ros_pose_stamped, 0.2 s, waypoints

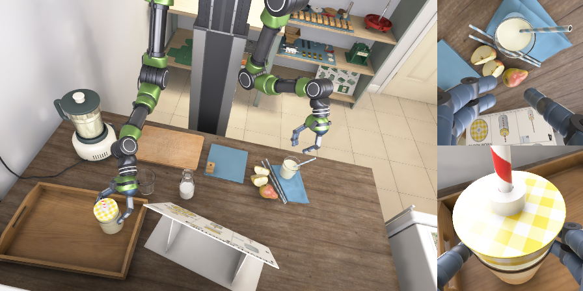R 734 -227 92, 77 -27 -57, -33 -95 0, 70, tips 0 -42 145, 12 46 147, -12 45 146. L 359 416 219, 26 -22 -94, 64 77 0, 30, tips 0 24 145, 12 -23 146, -12 -23 147. Base. Camera 1080 94 1010, -63 0 -78, -15 98 12
right_pose: {position: {x: 0.7340, y: -0.2274, z: 0.0923}, orientation: {x: 0.875, y: -0.146, z: 0.455, w: 0.078}}
right_gripper: {position: 0.0698}
right_thumb: {thumb_x: 0.0000, thumb_y: -0.0415, thumb_z: 0.1448}
right_index: {index_x: 0.0115, index_y: 0.0455, index_z: 0.1467}
right_middle: {middle_x: -0.0115, middle_y: 0.0453, middle_z: 0.1465}
left_pose: {position: {x: 0.3588, y: 0.4158, z: 0.2187}, orientation: {x: 0.336, y: 0.926, z: -0.061, w: 0.164}}
left_gripper: {position: 0.0301}
left_thumb: {thumb_x: 0.0000, thumb_y: 0.0241, thumb_z: 0.1452}
left_index: {index_x: 0.0115, index_y: -0.0230, index_z: 0.1463}
left_middle: {middle_x: -0.0115, middle_y: -0.0231, middle_z: 0.1469}
base: {forward: 0.0000, left: 0.0000, turn_left: 0.000}

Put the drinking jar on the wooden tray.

right_pose: {position: {x: 0.7339, y: -0.2272, z: 0.0924}, orientation: {x: 0.875, y: -0.146, z: 0.455, w: 0.078}}
right_gripper: {position: 0.0654}
right_thumb: {thumb_x: 0.0000, thumb_y: -0.0425, thumb_z: 0.1449}
right_index: {index_x: 0.0115, index_y: 0.0465, index_z: 0.1467}
right_middle: {middle_x: -0.0115, middle_y: 0.0463, middle_z: 0.1465}
left_pose: {position: {x: 0.3588, y: 0.4159, z: 0.2187}, orientation: {x: 0.336, y: 0.926, z: -0.061, w: 0.164}}
left_gripper: {position: 0.0300}
left_thumb: {thumb_x: 0.0000, thumb_y: 0.0242, thumb_z: 0.1451}
left_index: {index_x: 0.0115, index_y: -0.0233, index_z: 0.1464}
left_middle: {middle_x: -0.0115, middle_y: -0.0232, middle_z: 0.1468}
